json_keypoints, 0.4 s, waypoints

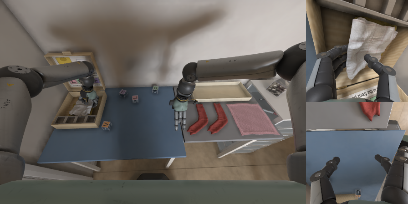R 499 -137 948, -3 6 -100, -99 -11 3, 90, tips 0 -54 145, 23 99 132, 0 53 146, -23 103 129. L 629 457 890, -1 35 -94, -12 93 35, 36, tips 0 27 145, 23 -26 146, 0 -26 147, -23 -26 146. Base. Head 0 52. Camera 132 1 1546, 61 0 -79, 0 -100 0
{"right": {"points": [503.4, -144.1, 1067.8, 553.7, -130.9, 946.6, 444.8, -143.0, 949.7], "thumb": [0.0, -54.1, 145.1], "index": [23.0, 99.4, 132.0], "middle": [0.0, 53.2, 146.1], "ring": [-23.0, 102.7, 128.7]}, "left": {"points": [629.7, 415.2, 1002.4, 625.6, 483.1, 899.8, 632.3, 431.4, 880.4], "thumb": [0.0, 27.4, 144.8], "index": [23.0, -25.9, 146.3], "middle": [0.0, -25.9, 146.8], "ring": [-23.0, -25.6, 146.5]}, "base": [0.0, 0.0, 0.000], "head": [0.000, 0.909]}

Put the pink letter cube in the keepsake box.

{"right": {"points": [503.4, -144.4, 1067.8, 553.9, -131.2, 946.6, 444.5, -143.3, 949.6], "thumb": [0.0, -53.8, 145.0], "index": [23.0, 103.3, 128.2], "middle": [0.0, 53.3, 146.2], "ring": [-23.0, 102.8, 128.6]}, "left": {"points": [629.4, 418.6, 1043.6, 624.7, 488.6, 941.3, 632.3, 430.2, 920.2], "thumb": [0.0, 30.6, 144.8], "index": [23.0, -29.6, 146.4], "middle": [0.0, -29.6, 146.9], "ring": [-23.0, -29.8, 146.5]}, "head": [0.000, 0.910]}
